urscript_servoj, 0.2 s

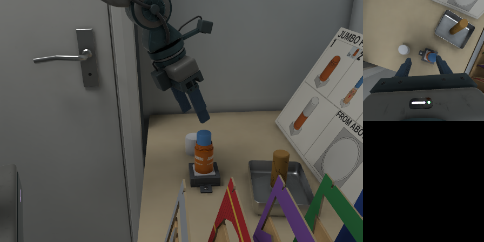R joints 5 7 1 117 -1 34 -8, 538 -34 948, 38 -3 -93, 7 -100 6, 66. Torso joints 393. Camera 258 -633 1221, 35 84 -41, 92 -39 -2
servoj([0.0887, 0.1207, 0.0225, 2.0367, -0.0155, 0.5980, -0.1375])
rq_move(103)
set_torso([0.393])

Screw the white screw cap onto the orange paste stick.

servoj([0.0616, 0.2123, 0.0807, 1.8907, -0.0421, 0.7762, -0.3110])
